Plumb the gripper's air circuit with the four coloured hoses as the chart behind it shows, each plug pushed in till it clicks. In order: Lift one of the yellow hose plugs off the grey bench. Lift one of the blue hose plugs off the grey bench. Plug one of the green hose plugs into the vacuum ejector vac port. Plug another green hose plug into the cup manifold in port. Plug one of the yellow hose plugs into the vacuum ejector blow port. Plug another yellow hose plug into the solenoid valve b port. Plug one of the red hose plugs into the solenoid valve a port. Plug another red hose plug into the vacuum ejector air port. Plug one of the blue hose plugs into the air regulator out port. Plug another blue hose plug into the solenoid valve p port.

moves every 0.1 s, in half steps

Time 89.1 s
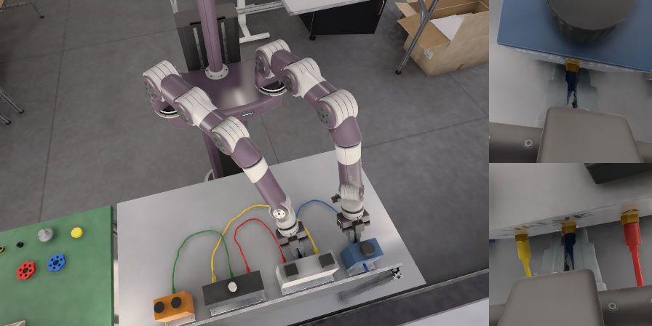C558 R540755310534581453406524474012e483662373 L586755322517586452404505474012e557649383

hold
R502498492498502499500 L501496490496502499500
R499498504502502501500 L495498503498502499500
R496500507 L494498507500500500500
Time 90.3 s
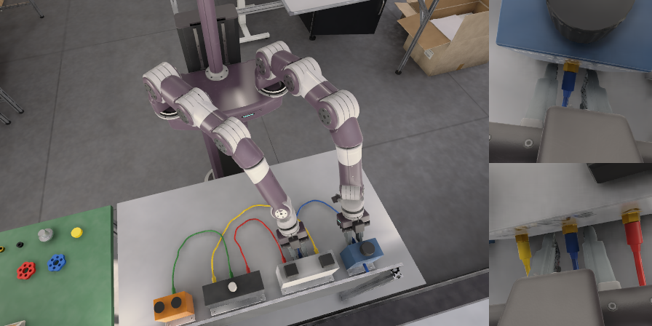C558 R540755311533582453406524476028e483661373 L586756322517586452403505475028e557648383

hold
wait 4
R495496503 L495496503
hold
hold
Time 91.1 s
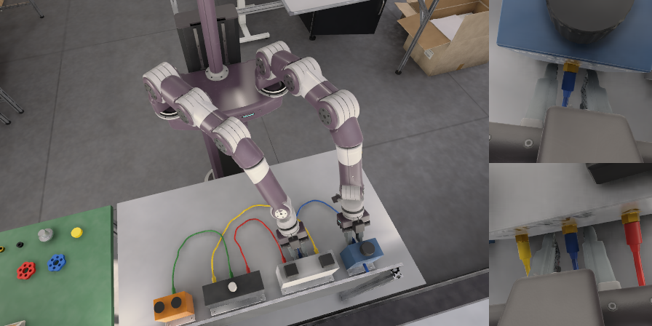C558 R540755311534582453406524476028e483661373 L586755322517586452403505475028e557648383

L497498505
hold
R494494507 L497494505
R488476515 L492476516
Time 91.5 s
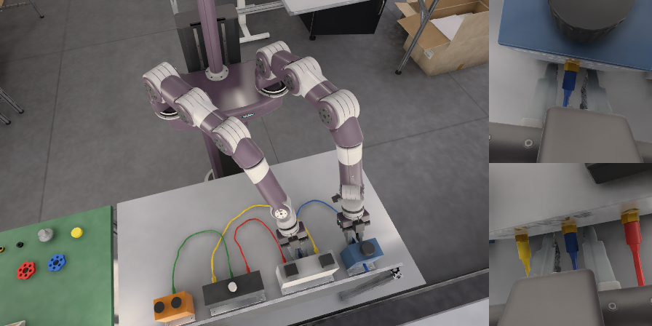C558 R540755311533582453406524476028e483660373 L586755323517586452403505475028e557647384

R478456527500500500524 L488456530500500500524
R474448537 L490448539
R472450542499500498500e493430513 L491450543
R470454542 L491452543
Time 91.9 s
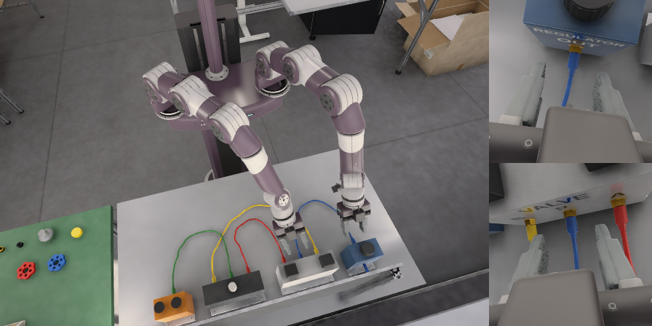C558 R537745316534581453406525475052e483646375 L585745329517586452403505475052e556636388

R468454543500500500531 L493452544500500500531
R461438556 L497438561
R452424572502500501512 L501422583502500501512
R448420581 L504420594
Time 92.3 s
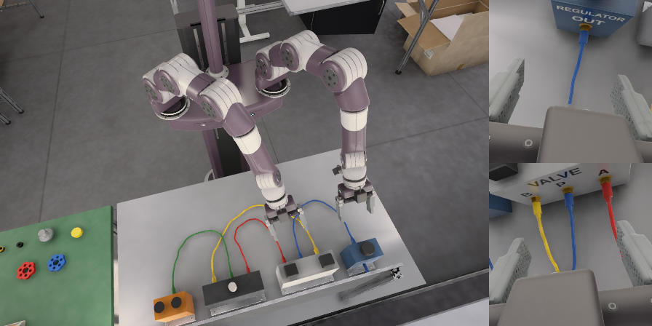C558 R530732328534581453406525475094e477630383 L585732342517586452403505474094e556621397

R451430578e459424553 L505430590
R463450556e469448541 L505452567
R474468537 L503468542
R485486517 L503486521
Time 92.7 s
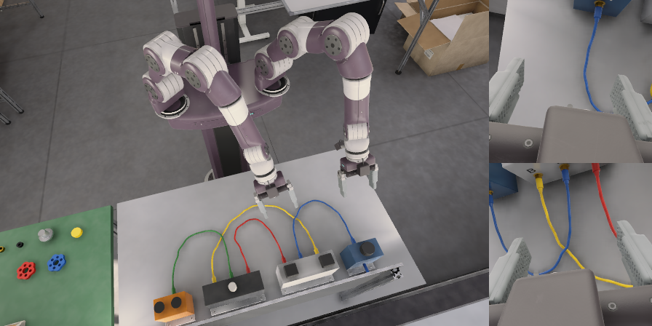C558 R522720341534581453406525475094e470617393 L587721357517586452403505475094e557609408

L500496508
hold
hold
hold
